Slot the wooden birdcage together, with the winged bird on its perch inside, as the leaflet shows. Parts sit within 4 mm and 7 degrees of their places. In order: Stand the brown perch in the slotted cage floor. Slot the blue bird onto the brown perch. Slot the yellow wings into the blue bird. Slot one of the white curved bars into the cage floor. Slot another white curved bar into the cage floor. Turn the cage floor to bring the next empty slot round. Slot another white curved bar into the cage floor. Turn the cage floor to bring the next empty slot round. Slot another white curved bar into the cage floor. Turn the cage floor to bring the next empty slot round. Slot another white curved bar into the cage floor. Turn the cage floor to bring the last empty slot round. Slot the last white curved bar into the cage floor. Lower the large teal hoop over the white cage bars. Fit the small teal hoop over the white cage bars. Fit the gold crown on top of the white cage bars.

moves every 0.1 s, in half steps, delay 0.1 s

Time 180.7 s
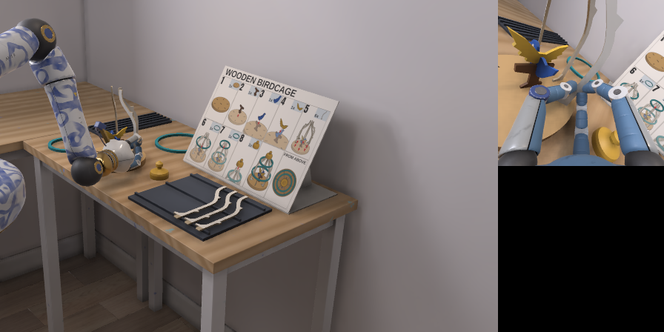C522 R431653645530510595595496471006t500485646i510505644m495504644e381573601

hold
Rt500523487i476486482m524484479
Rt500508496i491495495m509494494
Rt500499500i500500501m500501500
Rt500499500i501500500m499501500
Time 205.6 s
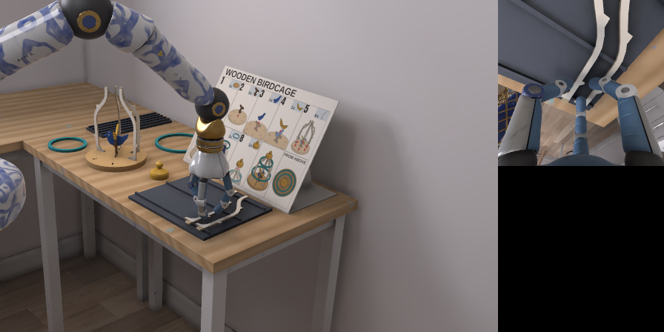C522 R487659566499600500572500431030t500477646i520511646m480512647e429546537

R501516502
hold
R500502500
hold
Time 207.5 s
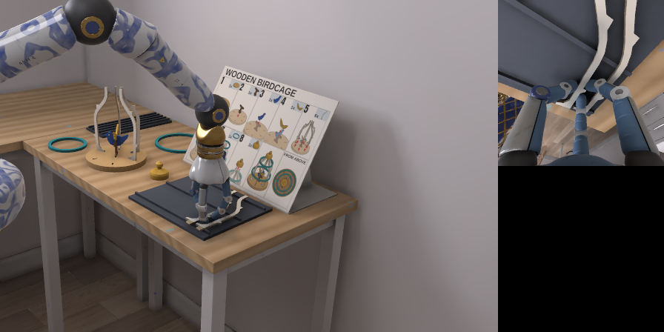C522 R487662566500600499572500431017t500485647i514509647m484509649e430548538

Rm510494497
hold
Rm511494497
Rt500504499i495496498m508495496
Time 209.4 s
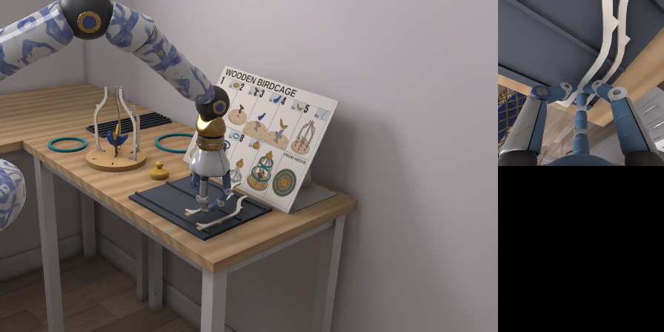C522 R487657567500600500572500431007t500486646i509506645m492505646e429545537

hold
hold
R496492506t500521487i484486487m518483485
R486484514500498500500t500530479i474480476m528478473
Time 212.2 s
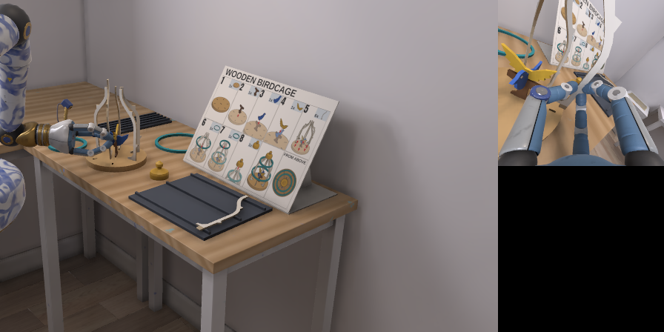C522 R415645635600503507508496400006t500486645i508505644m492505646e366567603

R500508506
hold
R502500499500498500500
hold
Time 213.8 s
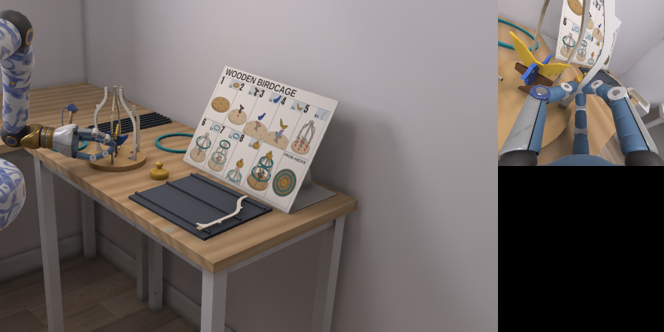C522 R416650637599509506506494400006t500486645i508505644m492504646e367569603

R500506500i479479481m524475476
R500506500
R500506500
hold
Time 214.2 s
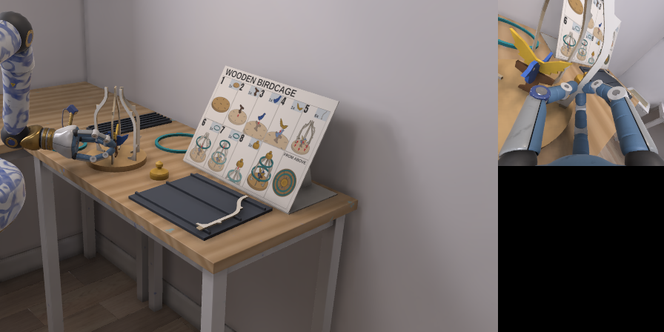C522 R416650637599508506506494400006t500486645i509505645m492504646e367570604

Rt500533475m522474476
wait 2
R500508500502502499500
R499512498
R500514500502502499500i479478480m521474477
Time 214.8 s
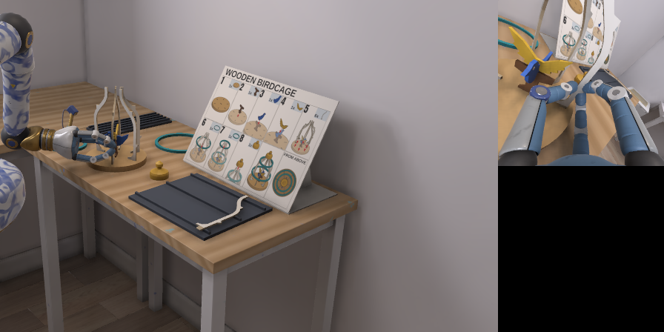C522 R416651637600508505505495400006t500486645i509505645m493504646e367571604

R500512500
R500512500
R500512500
hold
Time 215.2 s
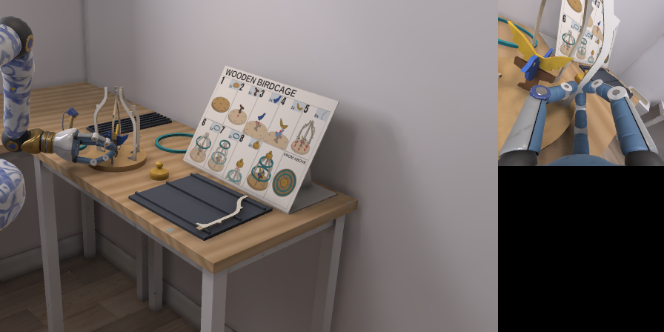C522 R416653637600507504505496400006t500486645i510505645m493504646e367573604

R498510501i479478480m520474479
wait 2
R498500501
R500494500
R502490499498492501500
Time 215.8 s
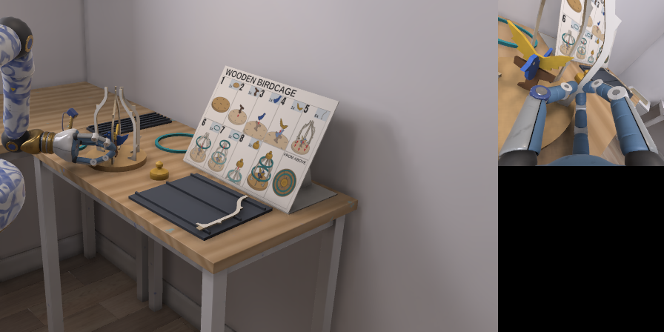C522 R416652637600507504505496400006t500486645i510505645m493504647e367573604

R503488497498482501500
R505492496500478500500
R507496497500476500500t500534474i481478481m521475477
R512498498500474500500
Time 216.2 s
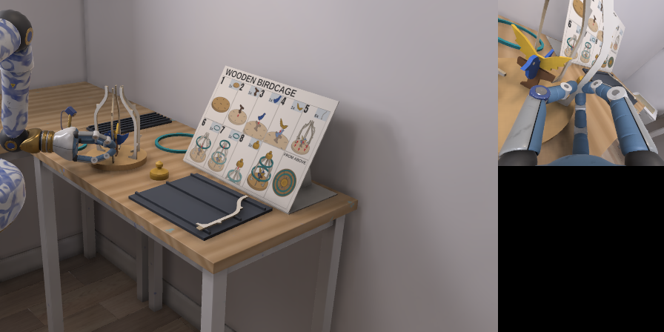C522 R416651636599508515515495401006t500486646i509504645m492504647e367569603

R516498496502472499500
R521500498502466499500
R526498501500460500500
R528498500500456500500
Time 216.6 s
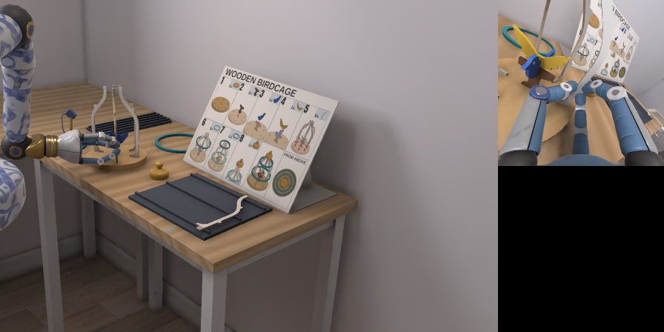C522 R419651637593507535535496407006t500486646i509504645m492504647e369566602

R526498501500456500500
R526498505500456500500i482477482m520475478
R526498507502454499500
R525500510502454499500
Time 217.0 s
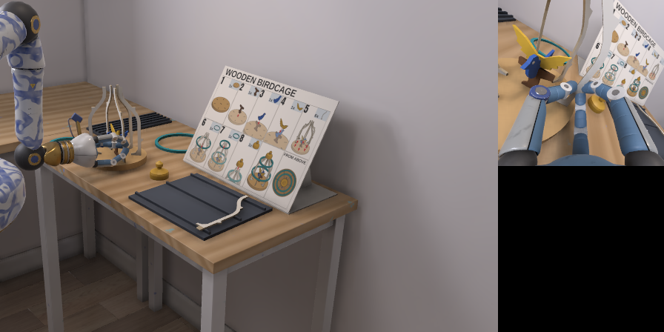C522 R425651638578508563563495422006t500486646i509504645m492504647e373564601

R524500512500456500500
R523498515500456500500
R523498515502456499500
R518498514502460499500
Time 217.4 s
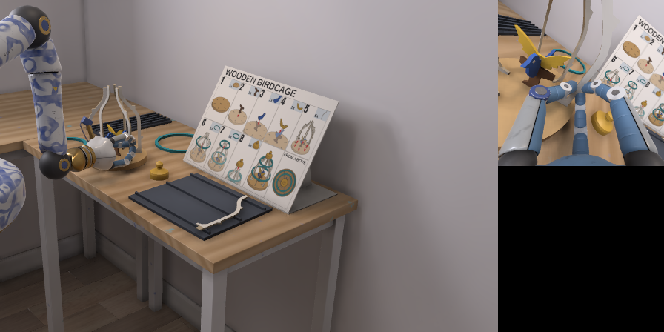C522 R429651642554508584584495446006t500485646i509504644m492503647e380566600

R513498512500468500500e518520497
R508498510500476500500
R505498507501486497500
R503504503
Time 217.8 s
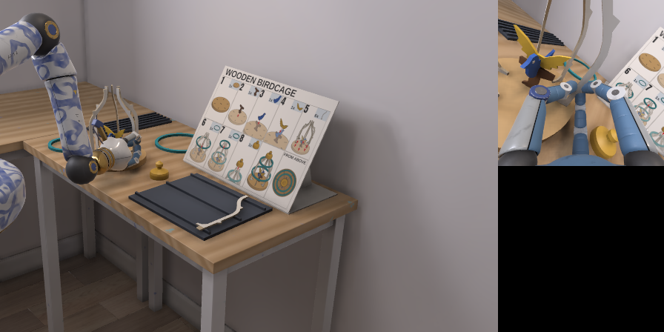C522 R431651645532508594595496468006t500485646i509504644m492503647e385570599

R502510499500498500500
hold
R500502500
hold
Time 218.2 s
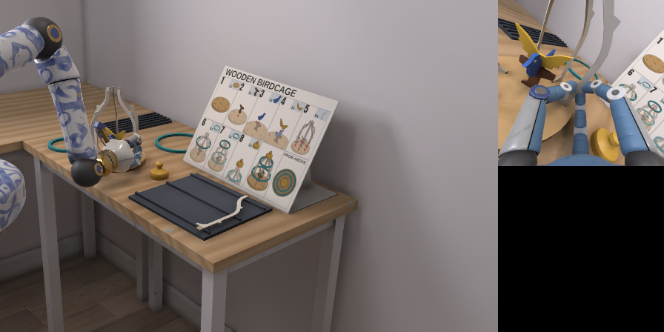C522 R432652645530508595595495470006t500485646i509504645m492503647e386572599

hold
R500502500498500501500t500535473i483478483
R501504502496500500500
R501506502496500500500
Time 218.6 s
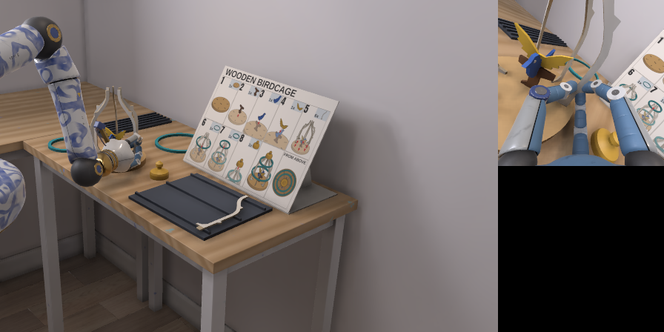C522 R432652645530508595595495470006t500485646i509504645m492503647e386572599

hold
R500504500498500501500
R500502500i482477482m519476480
hold
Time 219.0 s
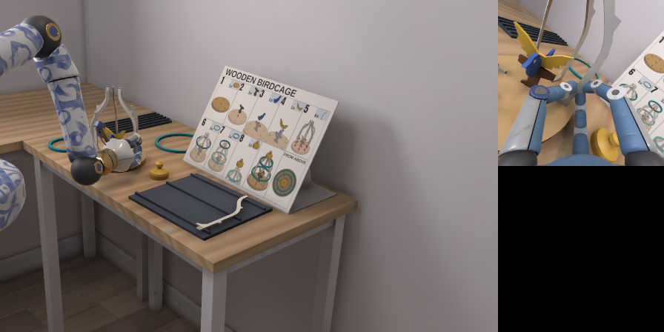C522 R432652645530509595595495470006t500485646i509504645m492503647e385571599

hold
Rt500520488i489490492m512489491
Rt500501500i499500500m501500500
Rt500499500i501500500m499500500
Rt500499500i501500500m498500500
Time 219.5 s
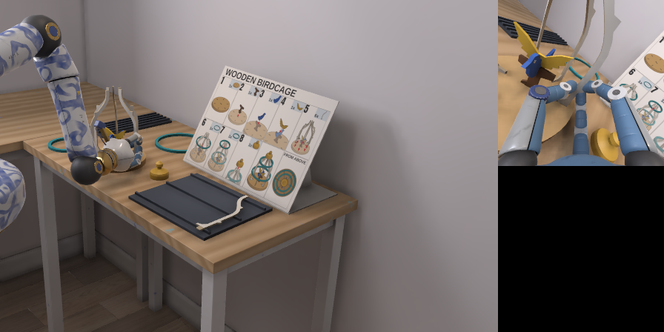C522 R432652645530510595595495470009t500484646i510505646m492505647e385571599

Rt500499499i501500499
Rt500498499i501500499m497500499
Rt500492499i508504500m489506499
Rt500491500i509506501m486508499
Rt500495501m491506500
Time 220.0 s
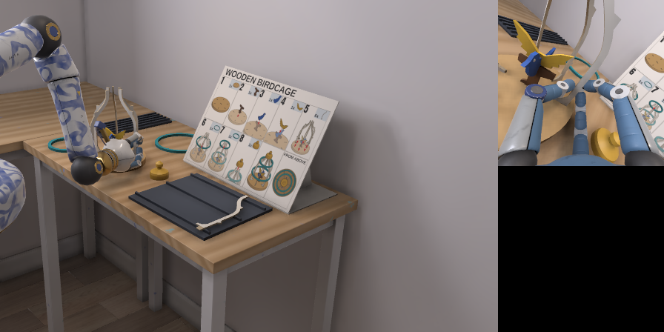C522 R432653645530510595595495470017t500480646i514507645m488506646e385571599

Rt500500501i503503501
R500498496t500503501m500500501
R498496490
R494492479
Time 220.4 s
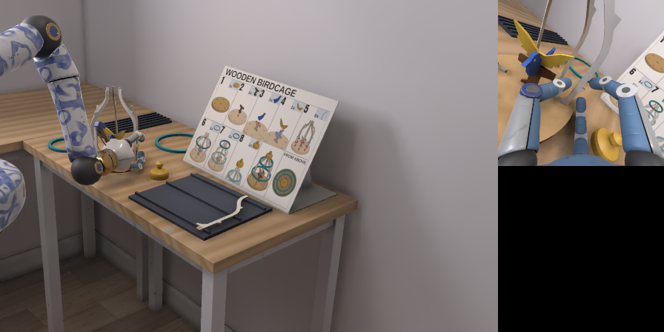C522 R432653645530510595595495470032t500475647i520512646m479512646e385571599

R490486468m501500500
R492484462
R500488466e502496499
R516492459494506502500e503490497
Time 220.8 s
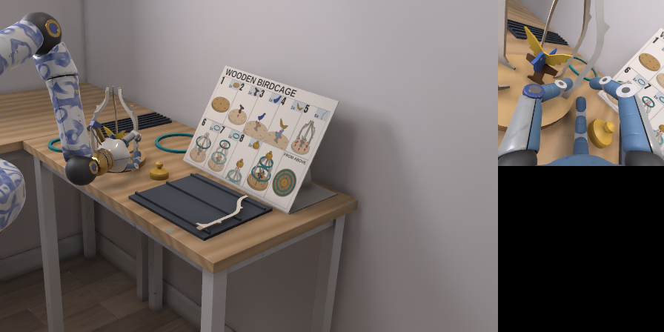C522 R430650639530510595595495470031t500477647i520512646m480512647e386569599

R535490440484516502500e505468490
R547488426471526507500e499438481
R550488425460532518500e487408471
R549490432455536528500e474386461
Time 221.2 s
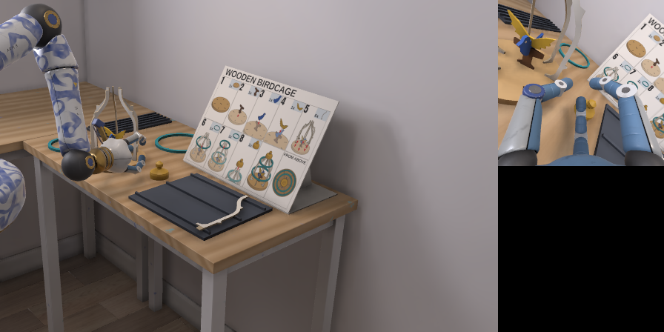C522 R436648627539521589592493461031t500477647i520512646m480512647e386562597

R545490440450536532500e465382449
R546492446448538533500e461386442
R543492449447540529500e463404443
R545492450443542524500e469430454
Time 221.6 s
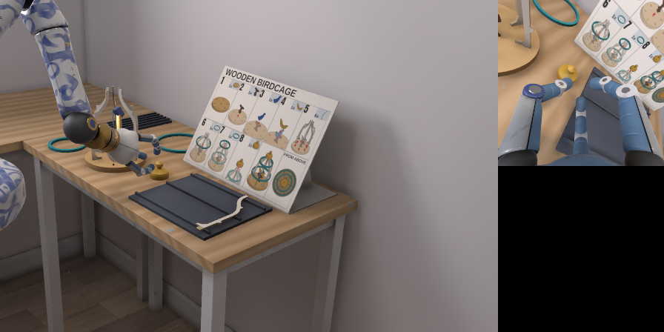C522 R447648613551557564580495440031t500477647i520512646m480512647e380539587

R548494452440542517500
R550496453446542515500
R552498456453544516500
R555498453460548520500
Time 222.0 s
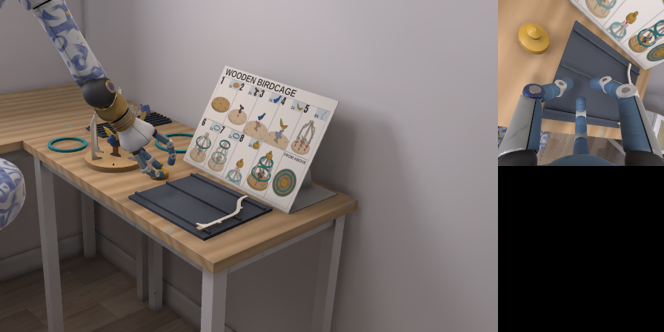C522 R457648601554582520561479424031t500477647i520512646m480512647e378529580

R558498450466554524500
R561500447479556529500
R560502445492556535500
R558502444506554538500
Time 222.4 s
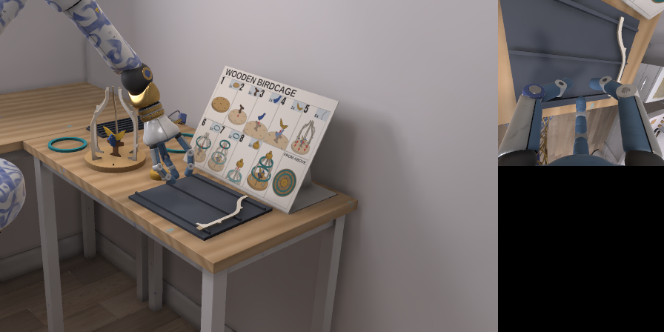C522 R468648589538591482534468412031t500477647i520512646m480512647e393533576

R556502444520552541500
R556502444533546541500
R558504439540542536500
R564508432539538528500
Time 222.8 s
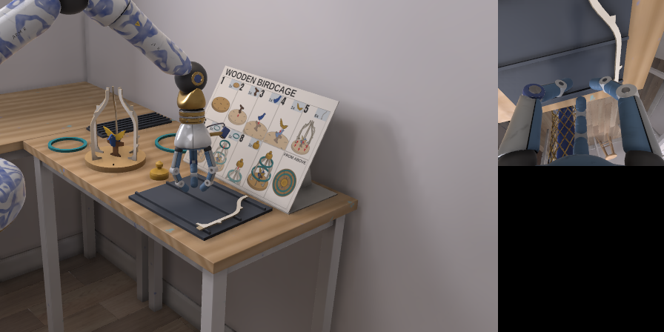C522 R479649578503599486506485401031t500477647i520512646m480512647e415540561

R568514427533532519500
R560520434523524508500
R541522452509514501500
R524520474502506499500
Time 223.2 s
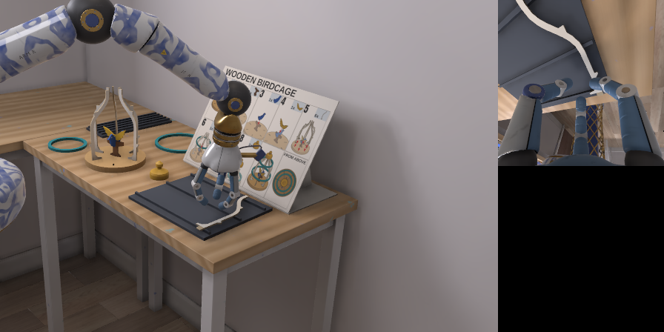C522 R492652564488599510483508402031t500477647i520512646m480512647e430550543

R514514486499502498500
R508510493
hold
hold
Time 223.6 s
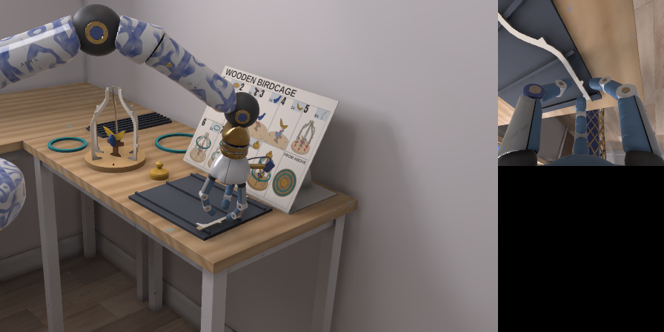C522 R496656560489599511480509402031t500477647i520512646m480512647e433554541

hold
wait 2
Rt500485500i489494499m488507500
hold
Ri489493498m487507500
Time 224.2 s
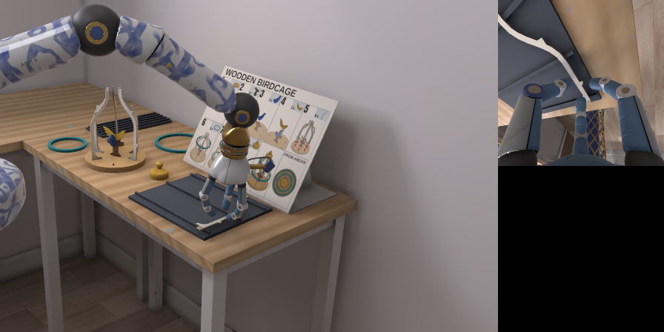C522 R496656560489599511480508402033t500474647i518511647m478513647e433554541

Ri489493497m489506500
Ri492495497
hold
hold
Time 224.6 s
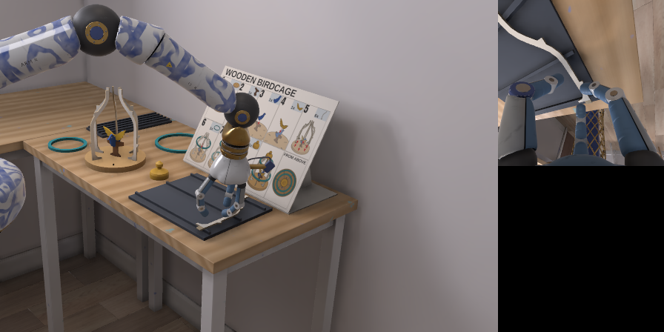C522 R496656560489599511480508402041t500462647i505503644m463521647e433554541

hold
hold
R502510506
R506522510
R506532510
